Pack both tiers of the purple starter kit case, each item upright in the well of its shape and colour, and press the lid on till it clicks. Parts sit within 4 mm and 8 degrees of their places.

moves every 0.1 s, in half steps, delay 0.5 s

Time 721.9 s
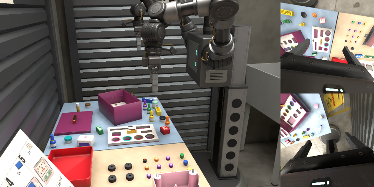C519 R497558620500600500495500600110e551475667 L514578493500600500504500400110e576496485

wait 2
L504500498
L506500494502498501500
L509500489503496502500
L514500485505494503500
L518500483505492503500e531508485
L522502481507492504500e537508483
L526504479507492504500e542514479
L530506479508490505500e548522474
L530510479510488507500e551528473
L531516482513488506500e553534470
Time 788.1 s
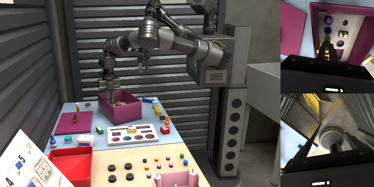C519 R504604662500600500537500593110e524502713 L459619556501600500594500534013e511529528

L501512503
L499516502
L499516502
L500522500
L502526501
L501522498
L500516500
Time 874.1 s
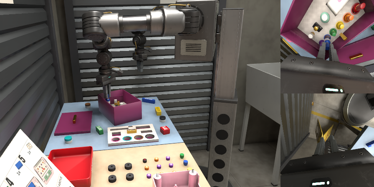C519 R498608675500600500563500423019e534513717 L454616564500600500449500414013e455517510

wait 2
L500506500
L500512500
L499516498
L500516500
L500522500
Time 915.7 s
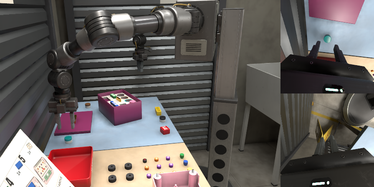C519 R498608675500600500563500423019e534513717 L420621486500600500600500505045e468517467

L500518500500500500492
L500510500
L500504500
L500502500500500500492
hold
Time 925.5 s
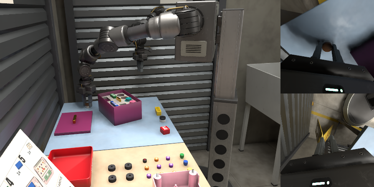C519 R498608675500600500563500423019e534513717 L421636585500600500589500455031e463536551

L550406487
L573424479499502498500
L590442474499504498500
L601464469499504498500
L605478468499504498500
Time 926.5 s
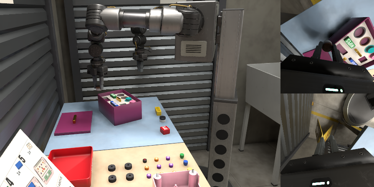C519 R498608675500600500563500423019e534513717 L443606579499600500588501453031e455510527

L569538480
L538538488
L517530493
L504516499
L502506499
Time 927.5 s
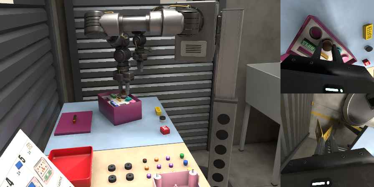C519 R498608675500600500563500423019e534513717 L477613569500600500586500449031e455517519

L500500500502500499500
L500502500
L499504498504500499500
L499506498504500499500
L499508498
L500512500502500499500e499502496
L500514500
L501512502
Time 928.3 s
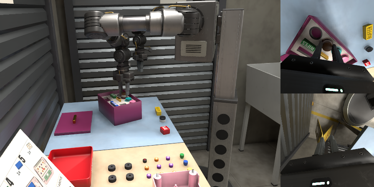C519 R498608675500600500563500423019e534513717 L477613569500600500586500449031e454517519

L500508500
hold
hold
hold
L502500499500500500510
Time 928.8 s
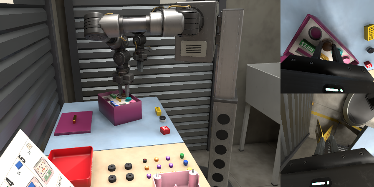C519 R498608675500600500563500423019e534513717 L476616568501600503586501449031e454518517

L502500499500500500506
L500500500
hold
hold
hold
L500490500
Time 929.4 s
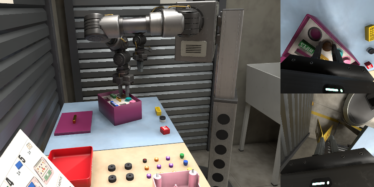C519 R498608675500600500563500423019e534513717 L477617568501600503586501449031e454519517

L500480500
L500468500
L502460499
L500464500
L500476500
L500490500
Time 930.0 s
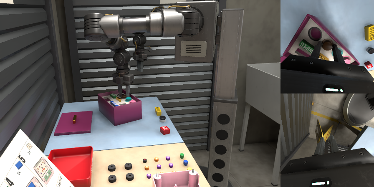C519 R498608675500600500563500423019e534513717 L476615568501600503586501449037e454519517

hold
L500500500
hold
hold
R500496500 L500496500
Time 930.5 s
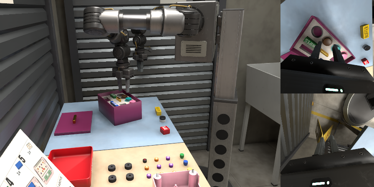C519 R498608675500600500563500423019e534513717 L477608568501600503586501449037e454513516

R500486500e500486500 L500486500e500486500
R500472500e500472500 L500472500e500470500
R500456500e500460500 L502456499e500458500
R502446499e502452501 L502446499e499450498
R502446499e500450500 L502446499e499448498
R502454499e500452500 L500454500e500452500
R500462500e499460498 L500462500e498460501
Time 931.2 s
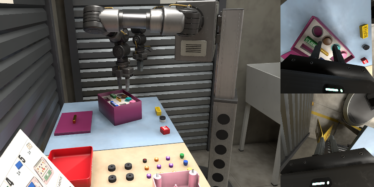C519 R498606675500600500563500423019e534512717 L476606569501600503586501449037e455511516

R500458500e500458500 L500458500e500458500
R500456500e500458500 L500456500e500458500
R500456500e500456500 L500456500e500456500
R500460500e500460500 L502460499e500460500
R500466500e500464500 L500466500e498464499
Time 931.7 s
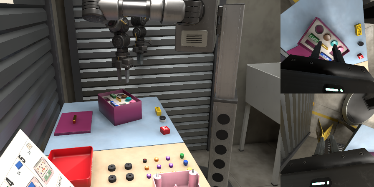C519 R498593675500600500563500423019e534501717 L477593568501600503586501449037e455499516

R500464500e500462500 L500464500e498462499
R500464500e498460499 L500464500e498460501
R500472500e498468501 L500472500e501470502
R502486499
L499496498
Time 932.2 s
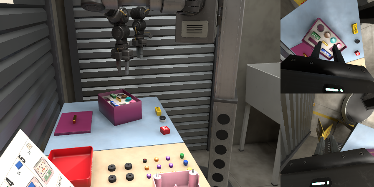C519 R498583675500600500563500423019e534490717 L477583568501600503586501449037e455488516

hold
hold
hold
hold
L510506499500496500500
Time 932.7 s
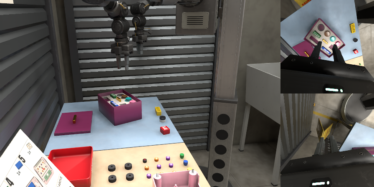C519 R498576675500600500563500423019e534482717 L477577568501600503586501449037e455481516

R500500500 L522516496500492500500
L542534493500484500500
L559548489498476499500
L573558487498470499500
L579562485498470501500
L583564484498468501500
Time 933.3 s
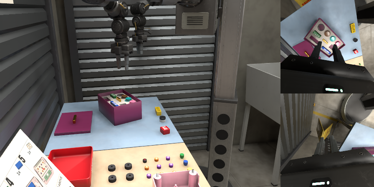C519 R498576675500600500563500423019e534482717 L477577568501600503587501450037e455481516

L583566486498468501500
L581566485500468500500
L579566485500468500500e529580546
L577568486498468501500
L571568487498470501500
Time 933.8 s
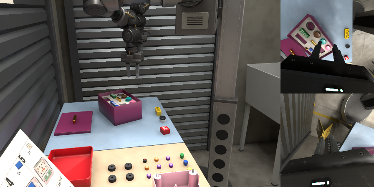C519 R498576675500600500563500423019e534482717 L492589565501600502595500469037e455494523

L559564489500476500500
L545556490500482500500
L525542493
L512528497500496500500
L504514499
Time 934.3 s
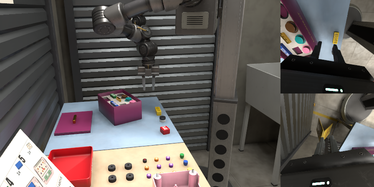C519 R498576675500600500563500423019e534482717 L512606562500600500600500497037e461515535

hold
hold
hold
hold
L500510500
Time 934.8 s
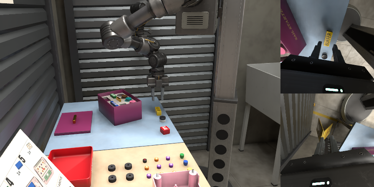C519 R498576675500600500563500423019e534482717 L522619560500600500599500511037e468530537

L500522500
L502542501
L502554501e519540470
L501552502e522546459
L500542500e519538464
L500530500
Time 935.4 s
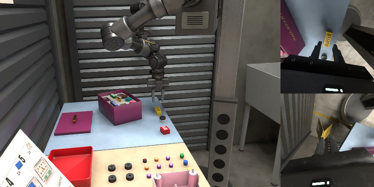C519 R498576675500600500563500423019e534482717 L522621560500600500599500511037e469531536

L500520500500500500496
hold
L502504499
L500502500500500500496
hold
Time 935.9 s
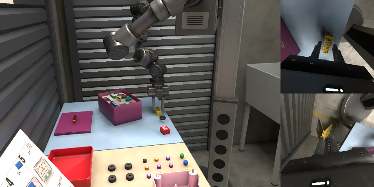C519 R498576675500600500563500423019e534482717 L523633560500600500599500511037e473540529

L500498500500500500496
L500498500
L500500500500500500496
hold
L500500500
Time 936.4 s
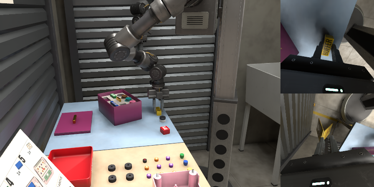C519 R498576675500600500563500423019e534482717 L523635560500600500599500511029e474542528

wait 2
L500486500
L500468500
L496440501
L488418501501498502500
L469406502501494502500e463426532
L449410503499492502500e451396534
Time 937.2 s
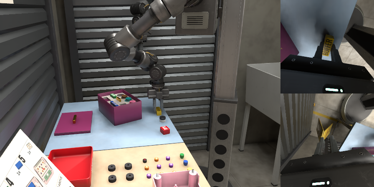C519 R498576675500600500563500423019e534482717 L523635560500600500599500511024e474542528

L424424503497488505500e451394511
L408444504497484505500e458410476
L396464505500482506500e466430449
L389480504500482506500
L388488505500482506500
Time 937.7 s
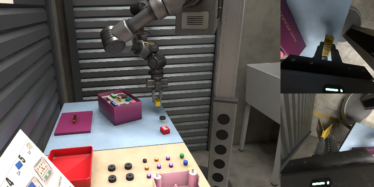C519 R498576675500600500563500423019e534482717 L520619560499600501599501512025e468532533

L386490507502480508500
L386490507502480508500
L386492507500482508500
L388498507500482508500
L394506505502482508500
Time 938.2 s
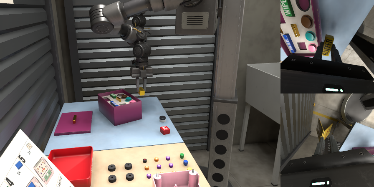C519 R498576675500600500563500423019e534482717 L497606562495600499597505525024e459510527

L408520504502484506500
L430534502502490506500
L461536502501494504500
L484528502
L496516501
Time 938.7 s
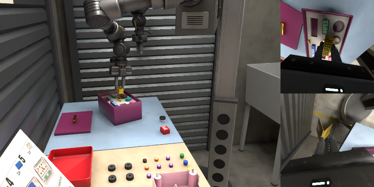C519 R498576675500600500563500423019e534482717 L468604564489599498590511541024e456503517

L502506499
hold
hold
hold
L500508500
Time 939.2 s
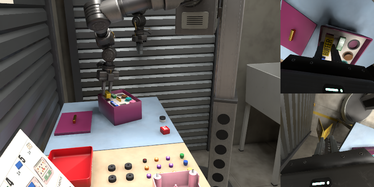C519 R498576675500600500563500423019e534482717 L452611565486599498586513549024e457507516

L501516502501500502500
L502514501
L502506499
L504502499
L508502498
L506504498502500493500
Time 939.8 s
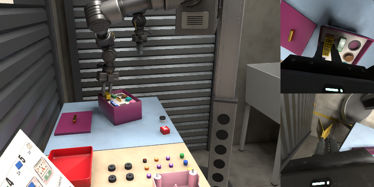C519 R498576675500600500563500423019e534482717 L452612565486599498586513549024e457508516

L501506498503500487500
L498508499503500481500
L496510501503500481500
L496508501502500485500
L498504501
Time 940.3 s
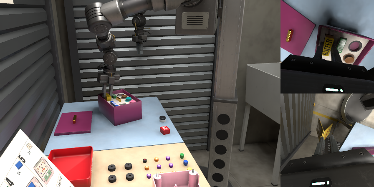C519 R498576675500600500563500423019e534482717 L453614565485599498586514549024e458510517

hold
hold
L500500500500500500510
L500500500500500500505
hold
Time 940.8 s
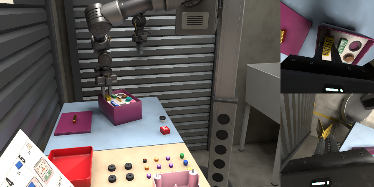C519 R498576675500600500563500423019e534482717 L453617564499600500587501549024e458511515

hold
hold
hold
hold
hold
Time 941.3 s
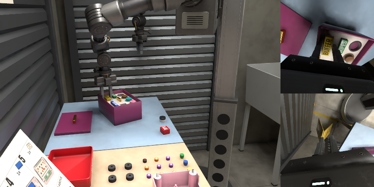C519 R498576675500600500563500423019e534482717 L453617565500600501587500549034e458511515

L500486500
L504472499
L523458492500508500500
L546458480500518500500
L573470470500528500500
L593488461500534500516
L603498458500538500500
L605502458499540498500
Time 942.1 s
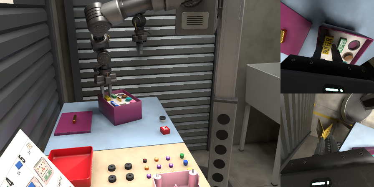C519 R498576675500600500563500423019e534482717 L453614565499600501587500549029e458509515

L605502460498540499500
L605500460498540499500e504520501
R500500500 L607500457500540500500e504520509
L605500458500540500500e507528517
L607502457499540498500
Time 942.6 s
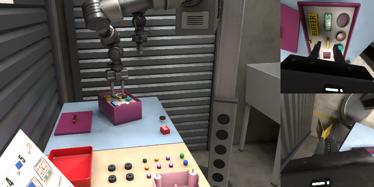C519 R498576675500600500563500423019e534482717 L471608557499600501596501527045e457506506

L605504460498540499500
L603514460498538499500
L596524462500536500500
L577540469500530500500
L556550477500522500500
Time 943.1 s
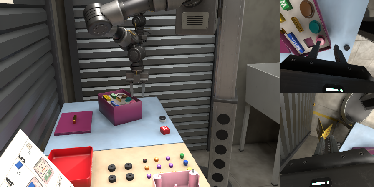C519 R498576675500600500563500423019e534482717 L495608547499600501600501495045e459512507

L529546486
L511532493499504498500
L502516499e505506486
L501504502500500500500e498500501
hold
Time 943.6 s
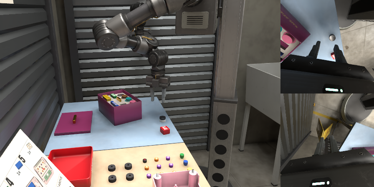C519 R498576675500600500563500423019e534482717 L523613536500600500592500460045e465529516

hold
L499500498
hold
hold
hold
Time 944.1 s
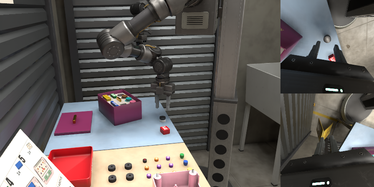C519 R498576675500600500563500423019e534482717 L527620535500600500589500455045e469536512

hold
L501512502
L502526499e518522460
L501544498e532536434
L501554496e537534428
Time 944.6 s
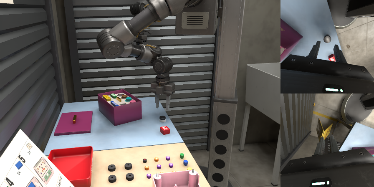C519 R498576675500600500563500423019e534482717 L527620534500600500589500455045e469535512

L499554498
L500544500
L501530502
L500518500500500500492
L500510500
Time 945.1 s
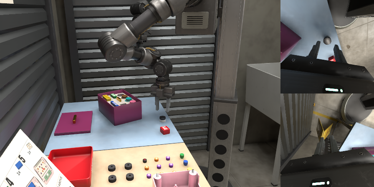C519 R498576675500600500563500423019e534482717 L527625535500600500589500455045e472539505

hold
L502502499500500500492
hold
L501500502500500500492
hold
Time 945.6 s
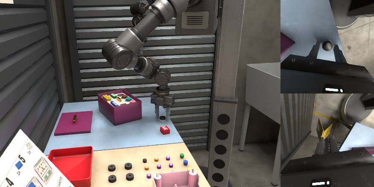C519 R498576675500600500563500423019e534482717 L527635535500600500589500455045e478544497

hold
hold
L500486500
L498468501
L492442508
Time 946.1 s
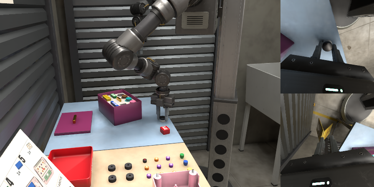C519 R498576675500600500563500423019e534482717 L527636534500600500589500455031e478544497

L480422518500500500500
L463414531e446442578
L445420541498502501500e444426577
L429436554498504501500e448420555
L421452562e459424534
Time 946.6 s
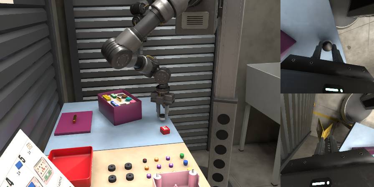C519 R498576675500600500563500423019e534482717 L526631535500600500589500455031e477543498

L416466566500502500500e469434516
L416474566500502500500e476444510
L415476568500504500500e480450511
L415476570e484456517
L413478570502504501500e487458522
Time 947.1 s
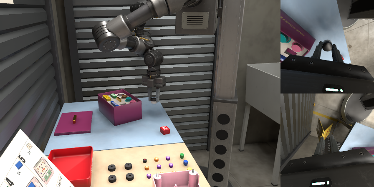C519 R498576675500600500563500423019e534482717 L514612545500600500589500454031e465528513

L413482569
L413490569500502500500
L418504565500502500500
L433526553
L453544535501502502500
